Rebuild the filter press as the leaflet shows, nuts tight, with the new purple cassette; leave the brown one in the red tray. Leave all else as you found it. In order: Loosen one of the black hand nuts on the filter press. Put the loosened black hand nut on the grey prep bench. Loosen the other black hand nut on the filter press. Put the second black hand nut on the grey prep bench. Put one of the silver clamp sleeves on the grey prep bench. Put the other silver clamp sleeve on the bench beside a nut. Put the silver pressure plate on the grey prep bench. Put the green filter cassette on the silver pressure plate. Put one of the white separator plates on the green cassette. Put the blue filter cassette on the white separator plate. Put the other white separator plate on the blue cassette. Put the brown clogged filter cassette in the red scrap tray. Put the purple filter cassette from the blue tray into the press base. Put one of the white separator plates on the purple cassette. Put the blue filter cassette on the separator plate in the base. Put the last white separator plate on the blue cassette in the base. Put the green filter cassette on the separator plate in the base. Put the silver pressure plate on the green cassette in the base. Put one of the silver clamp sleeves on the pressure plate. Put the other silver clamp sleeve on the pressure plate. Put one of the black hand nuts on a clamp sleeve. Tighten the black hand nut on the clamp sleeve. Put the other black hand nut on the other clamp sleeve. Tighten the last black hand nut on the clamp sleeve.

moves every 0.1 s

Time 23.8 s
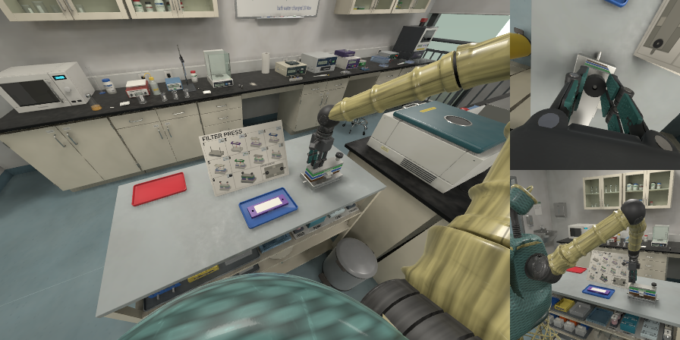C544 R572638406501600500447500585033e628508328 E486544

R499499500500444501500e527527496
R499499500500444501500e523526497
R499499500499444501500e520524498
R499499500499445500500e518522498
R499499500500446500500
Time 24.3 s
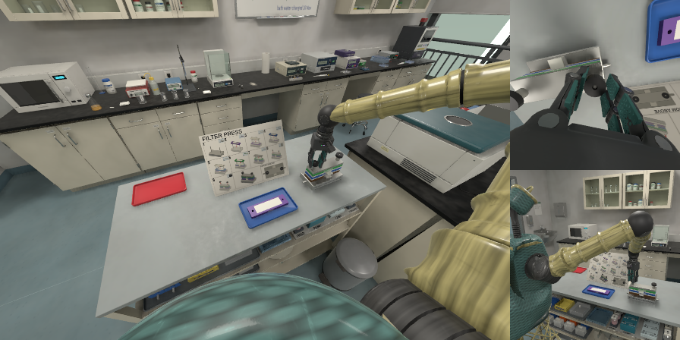C544 R572638406501600500400501498033e639521326 E486544

R499499500500447501500e513518498
R499499500500447501500e513518498
R499499500500447501500e511518499
R499499500499447501500e510516499
R499499500499447500500
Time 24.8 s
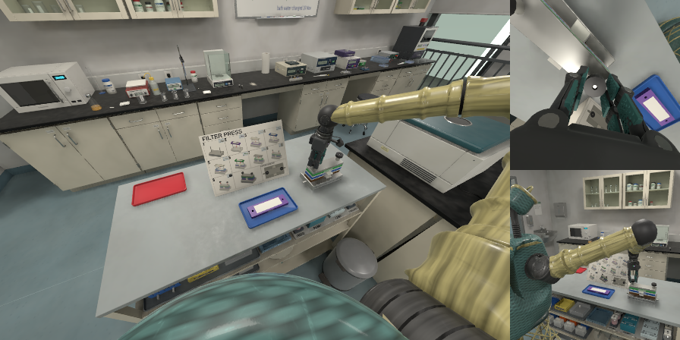C544 R572638406501600501447501415033e645529325 E486544

R499499500499447500500e508514499
R499499500499447501500
R499499500499446501500e506513500
R499499500499446500500e509518500
R499499500499447500500
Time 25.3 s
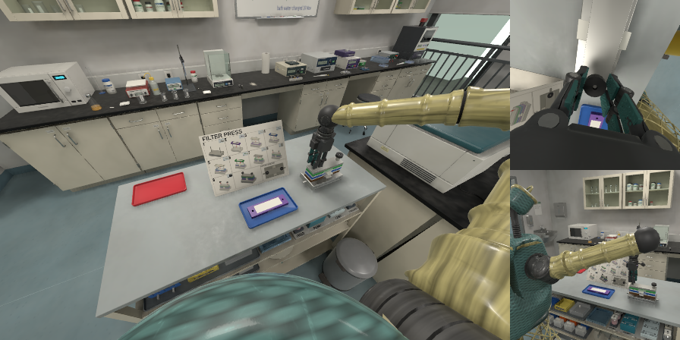C544 R572638406500600501542501409033e650537324 E486544

R499499500499448500500e505512500
R499499500499449500500
R499499500498449500500e502508501
R499499500499449499500
R499499500499449499500e502506501
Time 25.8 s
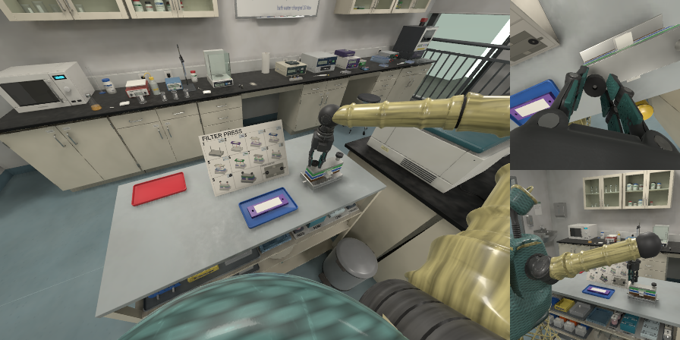C544 R572637406500600500598500482033e652542324 E486544

R499499500499449499500
R499499500500455499500
R499499500500474499500
hold
hold
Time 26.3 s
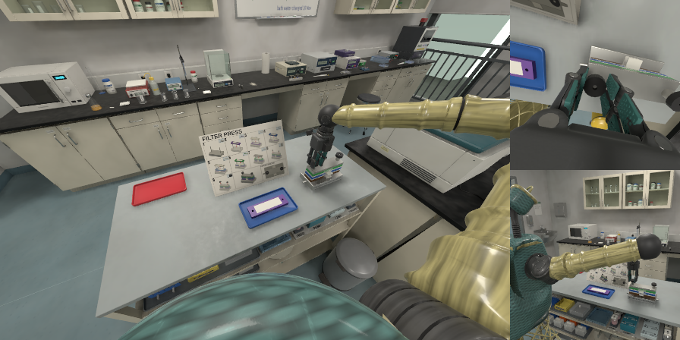C544 R572638406500600500594500533033e653544324 E486544

R499499500500522499513e499499501
R499499500500544499500
R499500499500552499500
R499499499500553500500e498494500
R500499499501553500500
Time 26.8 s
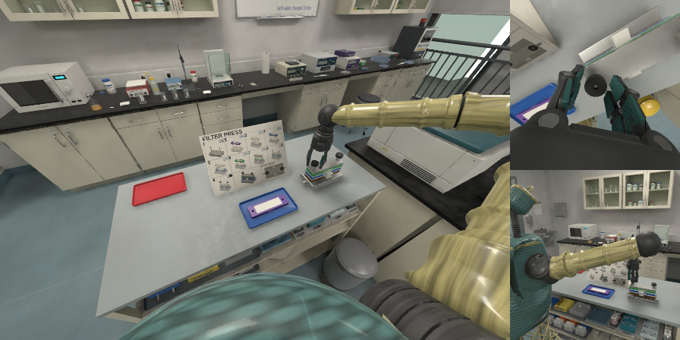C544 R572638406500600500589500454046e652542325 E486544

R499500500500553500500e488475502
R499500500500552500500e477459504
R499498500500553499500
R498498498500553499500
R499499499500553499500e490484501
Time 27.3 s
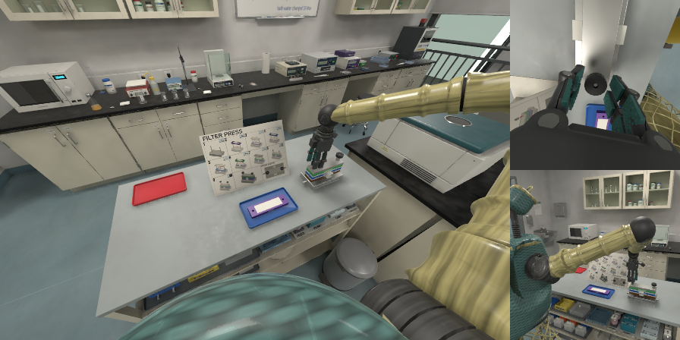C544 R572637407500600500511500401046e644527326 E486544

R501500500500553500500
R500501500500553500500e489484501
R499499500500553499500
R498499499500554499500e486481502
R499498499501555500500
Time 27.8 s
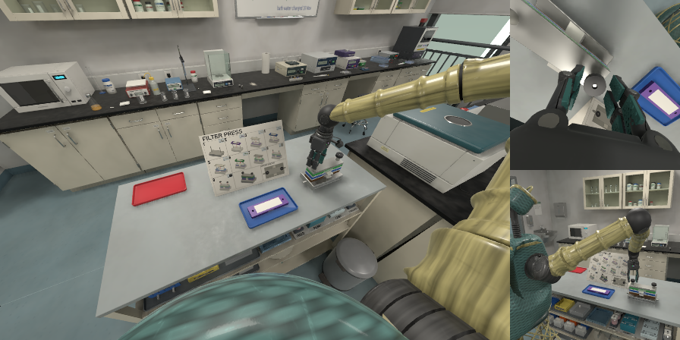C544 R572638406500600500423500437046e637518327 E486544

R500499499500555500500e481478502
R500500500500555500500e478477503
R499500500500555499500e475477504
R499499500500555499500
R500498500500555500500e470475503
